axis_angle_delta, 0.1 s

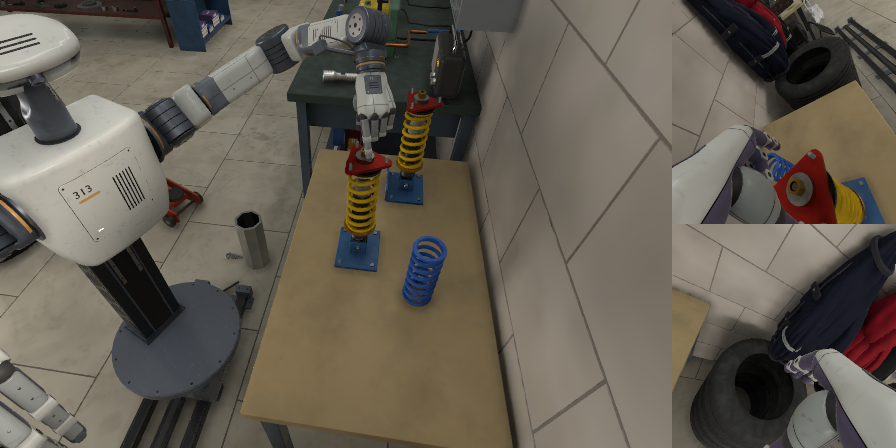R 547 -302 494, 0 0 -100, 100 0 0, 96, tips 15 -12 123, 21 106 124, 4 106 125, -13 107 122, -28 104 102. L 536 368 374, 0 0 -100, -61 79 -1, 72, tips 15 12 123, 15 -106 124, 7 -43 74, -10 -40 66, -22 -39 60. Base. Camera 838 -258 840, -35 59 -73, 86 52 0

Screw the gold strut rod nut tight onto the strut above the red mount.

right position: 0.0 0.0 0.0
left position: -2.4 -1.0 3.8; rotation: 0.09 0.05 1.00 5.0; gripper: 7.2; thumb: 0.0 0.0 0.0; index: 0.0 0.0 0.0; middle: 0.0 0.0 0.0; ring: 0.0 0.0 0.0; little: 0.0 0.0 0.0
base: 0.0 0.0 0.0
